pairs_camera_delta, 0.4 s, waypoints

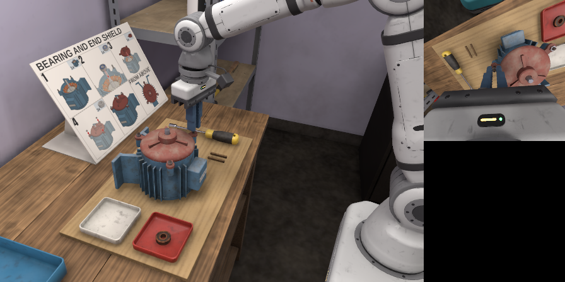R -44 -41 816, -4 82 57, -57 45 -68, 9. Camera 602, 5 -82 -57

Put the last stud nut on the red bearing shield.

position x=-1 y=+5 z=+4 rotation rx=+0.0 ry=+0.0 rz=+0.1 grip=-9
